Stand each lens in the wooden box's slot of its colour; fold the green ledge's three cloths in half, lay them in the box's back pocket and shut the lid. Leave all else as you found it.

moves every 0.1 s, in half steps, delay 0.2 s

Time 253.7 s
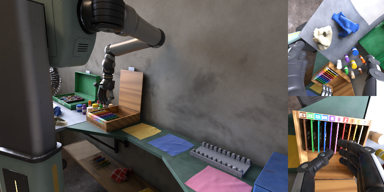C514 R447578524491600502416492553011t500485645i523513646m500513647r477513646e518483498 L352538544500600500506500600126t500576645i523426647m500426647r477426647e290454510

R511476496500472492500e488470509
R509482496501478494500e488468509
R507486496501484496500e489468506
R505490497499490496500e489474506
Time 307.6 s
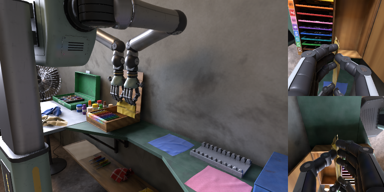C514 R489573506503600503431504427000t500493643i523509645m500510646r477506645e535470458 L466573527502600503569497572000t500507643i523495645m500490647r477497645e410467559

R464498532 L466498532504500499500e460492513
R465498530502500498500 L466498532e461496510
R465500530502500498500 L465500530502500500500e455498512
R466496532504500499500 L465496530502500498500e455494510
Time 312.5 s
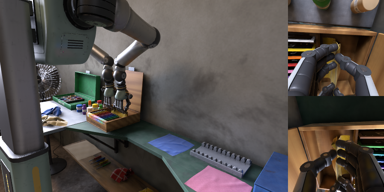C514 R475595531511599511432516428000t500493643i523509645m500510646r477506645e510485477 L453595552511599511568484571000t500507643i523495645m500490647r477497645e389479563

R509512506503500497500 L510512508503500495500
R510512508503502497500 L508512507503500495500
R510512508503500497500 L508512507503500497500
R508512507503500497500 L510512508503500497500
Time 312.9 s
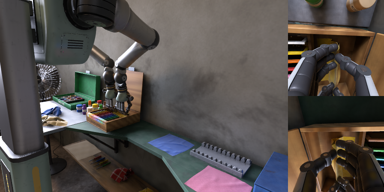C514 R477598533513598513433519428000t500493643i523509645m500510646r477506645e509487477 L455598554513598513568481571000t500507643i523495645m500490647r477497645e390481563

R509512506503500497500 L509512506503500497500
R509512506503500497500 L509512506503500497500
R509512504503500497500 L509512506503500497500
R507514503503500497500 L507514505503500497500
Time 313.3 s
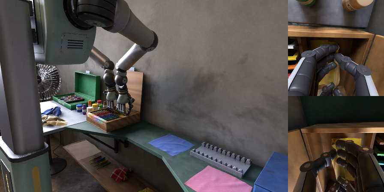C514 R479601535515598515433522429000t500493643i523509645m500510646r477506645e507489478 L457601556515598516568478570000t500507643i523495645m500490647r477497645e391483562

R505512503 L507512503e512504497
R505510503 L504510501502500498500
R504506501502500500500 L504506501
R504504499 L500504500
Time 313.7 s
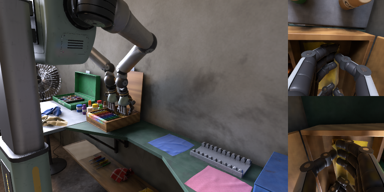C514 R481604537517597517433524430000t500493643i523509645m500510646r477506645e506491478 L458605558517597518567476570000t500507643i523495645m500490647r477497645e392485562

hold
hold
hold
Rt500503499m500496499 Lt500496498m500506498r500499500
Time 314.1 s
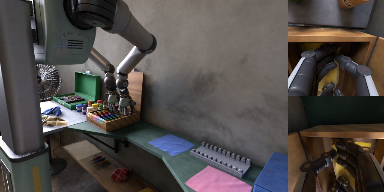C514 R482606538517597518433525430000t500493643i523509645m500510646r477506645e506491478 L459606559518597518567475570000t500507643i523495645m500490647r477497645e393485562

Rt500498501i500502501m500499500r500503501 Lt500501500i500496501m500502499r500495501
Rt500493501i500504501m500503500r500507501 Lt500507501i500492501m500498499r500491501
Rt500492502i500505501m500504500r500508501 Lt500509501i500491501m500496499r500490501
Ri500504501r500506501 Lt500509502r500493501
R499498496 Lt500505501
hold
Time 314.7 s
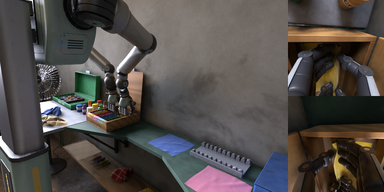C514 R482606538517597518433525430007t500487644i523512646m500512646r477512646e506491478 L459606559518597518567475570007t500512644i523488646m500488646r477488646e393485562

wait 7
R500496498 L502496498
R500492498 L502492498
R500488498 L501488496
R502484498 L499482496
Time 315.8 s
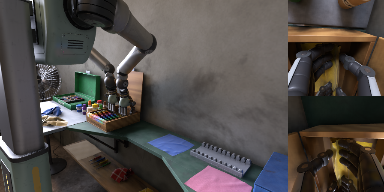C514 R482606537517597518433525430011t500485645i523514647m500514646r477514647e506491478 L459606559518597518567475570012t500516645i523486646m500486646r477486646e393485562

R501478496 L500478498
R501474496 L500474498
R499466496 L497466497
R494454493 L494454493
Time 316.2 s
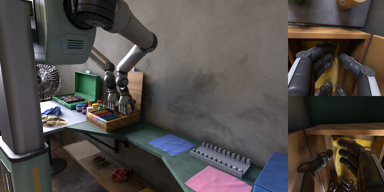C514 R482602537517597518433525430011t500485645i523514647m500514646r477514647e507489478 L459603559518597518567475570012t500516645i523486646m500486646r477486646e392483562

R491448488498500500500e507464505 L494448489498500502500
R486448483493500506500 L486448484493500508500
R484450481490500510500 L484450481490500510500
R486452481488500511500 L483452479490500512500
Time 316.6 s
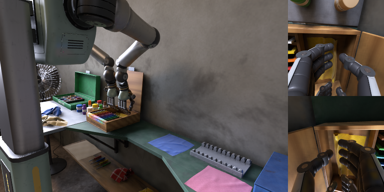C514 R481594536517597518433524430011t500485645i523514647m500514646r477514647e510483478 L458594558517597517567475570012t500516645i523486646m500486646r477486646e389478563

R483452479488500511500 L483452479490500512500
R483452479490500510500 L483452479488500511500
R486464483491500508500 L486464484491500508500
R492482490 L492482491
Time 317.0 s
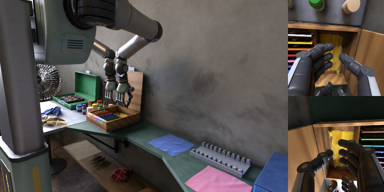C514 R477583532509599510432513428011t500485645i523514647m500514646r477514647e513477477 L454583553509599510569486571012t500516645i523486646m500486646r477486646e388472564

L499494496498500502500
hold
hold
hold
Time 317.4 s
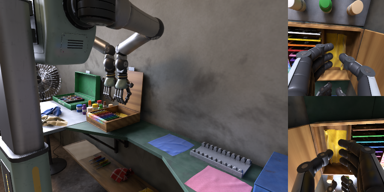C514 R475578530506600506431508428011t500485645i523514647m500514646r477514647e514475477 L452579552506600506569492572012t500516645i523486646m500486646r477486646e387469564

hold
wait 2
R500498498
L500498498
hold
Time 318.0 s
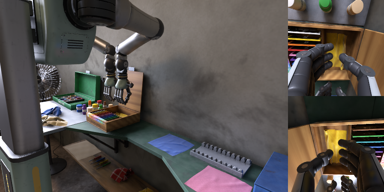C514 R475579530506600506431508428011t500485645i523514647m500514646r477514647e514475477 L452579552506600506569492572012t500516645i523486646m500486646r477486646e387469564

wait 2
R499500496t500496500i500503500m500504500r500503500 L502500498t500504500i500496500m500496500r500496500
R500504498t500493500i500507500m500507500r500507500 L502504498t500507500i500493500m500493500r500493500e512500497
R502508498t500490500i500510500m500510500r500510500 L502508498t500510500i500490500m500490500r500490500
R502510500500500502500t500488500i500512500m500511500r500512500 L502508498t500512500i500489500m500489500r500488500
R502510500t500487500i500512500m500512500r500512500 L500508498500500502500t500513500i500488500m500488500r500488500
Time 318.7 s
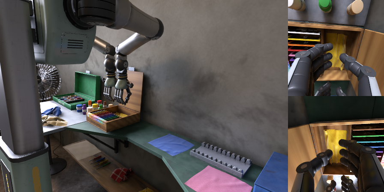C514 R474579531506600506431508428016t500482645i523516647m500516646r477516647e513475477 L452579552506600506569492572017t500518645i523483646m500483646r477483646e388469564

R504508499t500487500i500512500m500512500r500512500 L502508500t500513500i500488500m500488500r500488500
R502510498t500488500i500512500m500512500r500511500 L502508500t500512500i500488500m500489500r500489500
R502510498498500500500r500508500 L502508498
R502508498i500505500 L502508498498500500500
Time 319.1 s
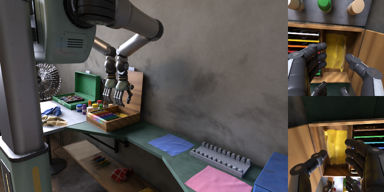C514 R475581531505600506431507428042t500469645i523529647m500529647r477530647e513477477 L453582552505600506569493572043t500531645i523470646m500470646r477470647e389470564

R502508498t500497500 L502510500
R502510498500502502500 L504508499
R502510500 L504508499
R502508500 L502508498500502500500
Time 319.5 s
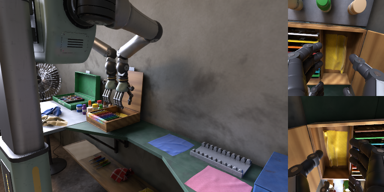C514 R475584531505600505431507428058t500462645i523537647m500537646r477537647e512478477 L453584553504600505569494572058t500539645i523462646m500463646r477463647e390471564

R502508498500500500500 L500508498
R502510498 L500508500500500502500
R502510500 L502510500
R502510500 L504508499
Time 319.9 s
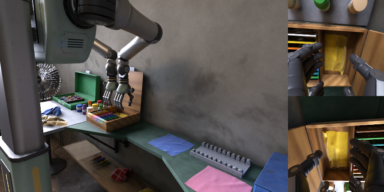C514 R476586532504600504430506428059t500461645i523537647m500537646r477537647e512480477 L453586553504600504570494571058t500539645i523462646m500463646r477463647e391473564

R502510498 L502508500
R502508498498500502500 L502508500498500500500
R502508498 L502508498
R502508500500502500500 L502508498
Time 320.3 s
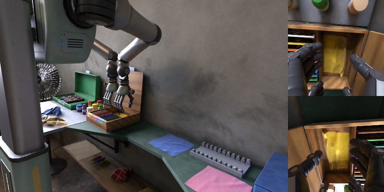C514 R476589532504600504431506428059t500461645i523537647m500537646r477537647e511481477 L454588553504600505570494571058t500539645i523462646m500463646r477463647e392474563

R502510500 L502510498
R502510498 L502508500
R502510498 L502508500500502502500
R502508500 L502508500
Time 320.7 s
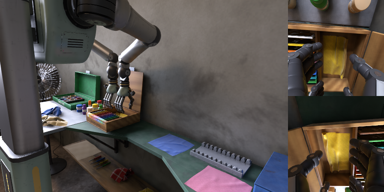C514 R476591532503600503430505429059t500461645i523537647m500537646r477537647e510483477 L454591553503600503570495572058t500539645i523462646m500463646r477463647e393476563

R502508500498500502500 L502508500
R502508498 L502508498
R502508498 L502508498
R502506498 L502506498
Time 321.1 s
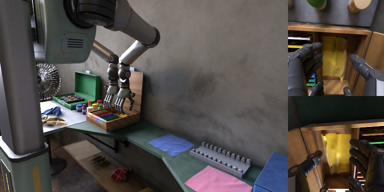C514 R477594533502600503430504429059t500461645i523537647m500537646r477537647e509485477 L455593554503600503570496571058t500539645i523462646m500463646r477463647e394477563

R502504498 L500504498
L500500498500500500500
hold
hold
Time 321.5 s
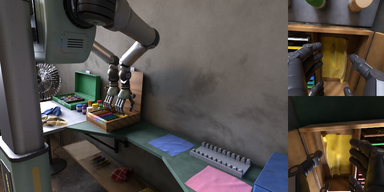C514 R477595533502600503430503429059t500461645i523537647m500537646r477537647e509486477 L455595554502600503570496571058t500539645i523462646m500463646r477463647e395478562

Lt500505500i500503500m500503500r500503500
Lt500508500i500502501m500502501r500502501
Lt500508500i500502501m500502501r500502501
Lt500508500i500502501m500502501r500503501
Lt500508500i500503501m500503501r500504501
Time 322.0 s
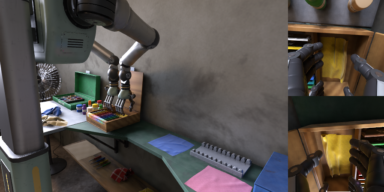C514 R477595533502600503430503429059t500461645i523537647m500537646r477537647e509486477 L455595554502600503570496571061t500543645i523464647m500465647r477465647e395478562

Lt500507499i500503500m500503500r500504500
Lt500506500i500504500m500504500r500504500
Lt500505500i500504500m500504500r500505500
Lm500504500
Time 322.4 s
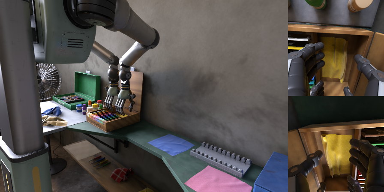C514 R477595533502600503430503429059t500461645i523537647m500537646r477537647e509486477 L455595554502600503570496571066t500551645i523466647m500467647r477468648e395478562

Li500504500m500504500r500504500
Li500504500m500504500r500504500
Li500504500m500504500r500504500
Rt500491500i500495500m500496500r500495500 Li500504500m500504500r500504500
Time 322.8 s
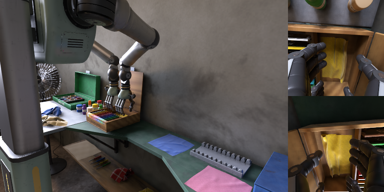C514 R477595533502600503430503429059t500461645i523537647m500537646r477537647e509486477 L455595554502600503570496571065t500555645i523471647m500472647r477473648e395478562

Ri500497501m500498501r500497501 Li500504500m500504500r500505500
Rm500498501 Li500504500m500504500r500505499
Rt500492500i500497501m500498501r500497501 Li500504500m500504500r500505499
Rt500493499i500496500m500497500r500496500 Li500504500m500504500r500505499
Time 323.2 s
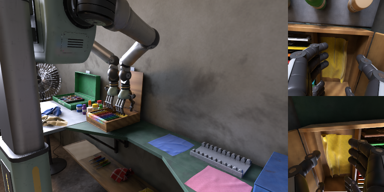C514 R477595533502600503430503429063t500455645i523535647m500535647r477534647e509486477 L455595554502600503570496571061t500555645i523475647m500476647r477478648e395478562

Rt500494499i500496500m500496500r500496500 Li500504500m500504500
Rt500495500i500496500m500496500r500496500 Li500504500m500504500
Ri500496500m500496500r500496500 Li500504499m500504499
Ri500496500m500496500r500496500 Li500504499r500501500
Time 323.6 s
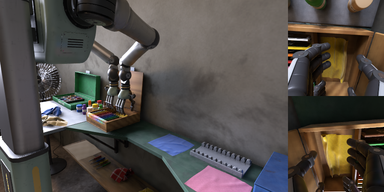C514 R477595533502600503430503429067t500448645i523531647m500533647r477531647e509486477 L455595554502600503570496571057t500555645i523480647m500481647r477483647e395478562

Rt500499500i500496500m500496500r500496500
Rt500499500i500496500m500496500r500496500
Ri500496500m500496500r500496500
Ri500496500m500496500r500496500
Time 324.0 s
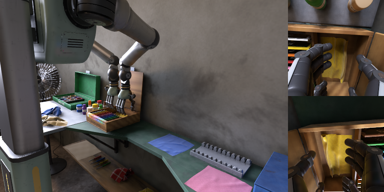C514 R477595533502600503430503429065t500445645i523527647m500528647r477527647e509486477 L455595554502600503570496571054t500555645i523483647m500484646r477484647e395478562

Ri500496500m500496500r500496500
R499500496i500496500m500496500r500496500 L499500496
R497504497i500496500m500496500r500496500 L499504496
R497506495i500496499m500496500r500496499 L499506496498500500500
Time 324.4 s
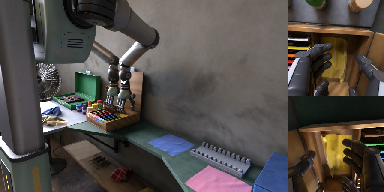C514 R477595533502600503430503429061t500445645i523522647m500524647r477522647e509486477 L455595554503600503570496571054t500555645i523484646m500484646r477484647e395478562

R499508494i500496499m500496499r500496499 L499508496
R499508494500502500500m500496499 L499508496
R499508494 L497510495
R499508496m500498500 L497510495
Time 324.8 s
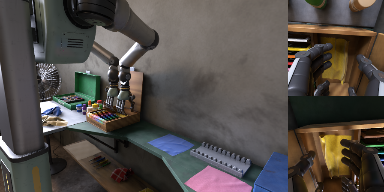C514 R476597532502600503430503429057t500445645i523518647m500519647r477518647e508487477 L455597554502600502570497571054t500555645i523484646m500484646r477484647e395479562

R499510496498500500500i500499500 L497510497498500502500
R497510495m500499500 L500508498
R497510495 L499508496
R499508496 L499508496
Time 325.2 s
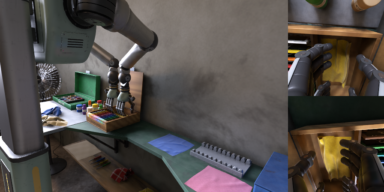C514 R476600532502600501429502429054t500445645i523517647m500517647r477517647e507488477 L454599554501600501570498571054t500555645i523484646m500484646r477484647e396481562

R499508496500500502500 L499508496500500500500
R500510498 L502508498
R502510498 L502510498
R499508496498500500500 L499510496498500500500
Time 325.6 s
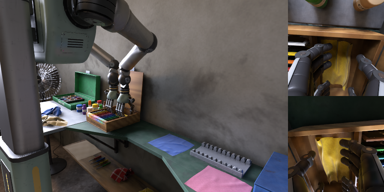C514 R476602532501600501429502429054t500445645i523516647m500517647r477517647e507490477 L454602554501600501570498571054t500555645i523484646m500484646r477484647e396482561

R499508496 L499508496
R500510498 L500508498
R502510498500500502500 L500508498500500502500
R501508496 L502508498
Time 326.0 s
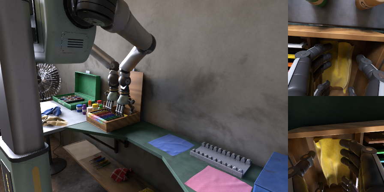C514 R476605532501600500429501429054t500445645i523516647m500517647r477517647e505492478 L454604553501600500570499571054t500555645i523484646m500484646r477484647e397484561

R501508496 L502508498
L500506498
R500500498 Lt500502499
Lt500503499
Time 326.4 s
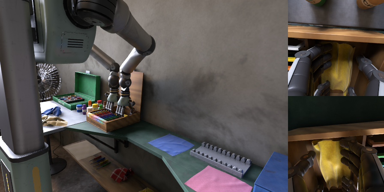C514 R476607532500600500429500429054t500445645i523516647m500517647r477517647e504493477 L454606553500600500570500571054t500555645i523484646m500484646r477484647e398485560

Lt500505499
Lt500505499
Rt500506500i500505500m500504500r500504500 Lt500493500i500495500m500495500r500495500
Rt500509500 Lt500489500
Rt500513500m500504500r500504500 Lt500485500
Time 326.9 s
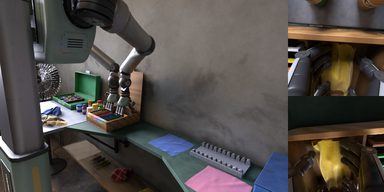C514 R476607532500600500429500429054t500445645i523516647m500517647r477517647e504493477 L454607553500600500571500571056t500557645i523484646m500484646r477484647e398486560

Rt500513500 Lt500486500
Rt500512500 Lt500487500
Rt500512500 Lt500488500
Rt500512500 Lt500488500
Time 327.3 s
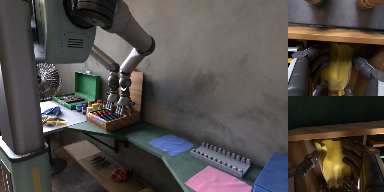C514 R476607532500600500429500429046t500457645i523521647m500521647r477521647e504493477 L454607554500600500570500571046t500543645i523479647m500479647r477479647e398486560

Rt500512500 Lt500488500
Rt500512500 Lt500488500
Rt500505498i500496499m500495499r500495499 Lt500496499i500504499m500504499r500504499
Rt500510496i500490498m500490498r500490498 Lt500499500i500499500m500499500r500499500
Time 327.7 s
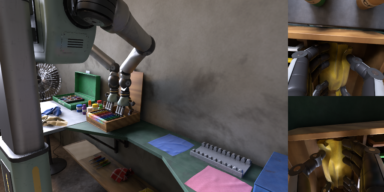C514 R476607532500600500429500429034t500470645i523521647m500521647r477521647e504493477 L454607554500600500570500571034t500530645i523479647m500479647r477479647e398486560

Rt500512495i500488497m500488497r500488497 Lt500498500i500499500m500499500r500499500
Rt500499501i500503501m500504501r500504501 Lt500497500i500501500m500501500r500501500
R499500496498500500500t500499503 L499498496498500502500t500490498i500505499m500505499r500505499
R502500498497500503500t500496503i500509502m500509502r500509502 Lt500498500i500499500m500499500r500499500
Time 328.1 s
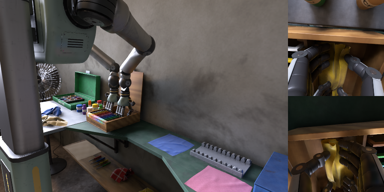C514 R476607532500600500429500429014t500480642i523512645m500512645r477512645e504493477 L454607554500600500570500571029t500526645i523479646m500479646r477479646e398486560

L502498498498500502500t500499500r500498500
R502498498498500502500 L502498498497500503500i500497501m500497501
R499498496498500502500 L502498498
R499498496498500502500 L500500498498500502500
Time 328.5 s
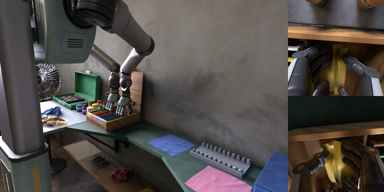C514 R476607532499600498429498429026t500477645i523521647m500521647r477521647e503494478 L454607553498600498570502571025t500522644i523480646m500480646r477480646e399486560

R499498496498500502500 L500500498498500502500
R500500498497500503500 L500498498498500502500
hold
hold
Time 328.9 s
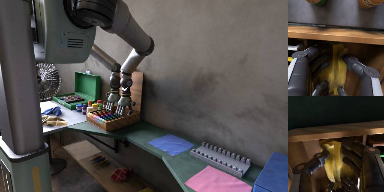C514 R476607532497600497429495429026t500477645i523521647m500521647r477521647e503494478 L454607554497600497570505571026t500523644i523479647m500479647r477479646e400486559

hold
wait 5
R501498496
hold
hold
